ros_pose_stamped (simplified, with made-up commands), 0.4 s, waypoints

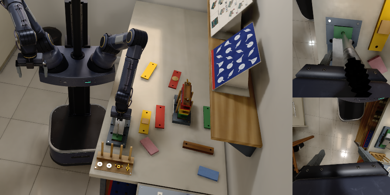R 391 -213 382, 0 0 -100, 0 100 0, 110. L 470 233 62, 0 0 -100, 26 97 0, 56. Base. Camera 1623 23 1535, -66 19 -72, 15 98 13
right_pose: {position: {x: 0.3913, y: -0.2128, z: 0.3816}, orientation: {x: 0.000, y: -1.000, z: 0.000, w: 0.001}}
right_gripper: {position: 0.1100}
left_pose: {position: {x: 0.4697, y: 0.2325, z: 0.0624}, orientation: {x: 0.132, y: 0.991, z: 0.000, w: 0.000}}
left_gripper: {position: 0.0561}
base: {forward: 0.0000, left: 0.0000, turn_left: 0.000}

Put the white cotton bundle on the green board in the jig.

right_pose: {position: {x: 0.3913, y: -0.2127, z: 0.3816}, orientation: {x: 0.000, y: -1.000, z: 0.000, w: 0.000}}
left_pose: {position: {x: 0.4697, y: 0.2324, z: 0.0622}, orientation: {x: 0.132, y: 0.991, z: -0.001, w: 0.001}}
left_gripper: {position: 0.0681}
base: {forward: 0.0003, left: -0.0001, turn_left: 0.000}
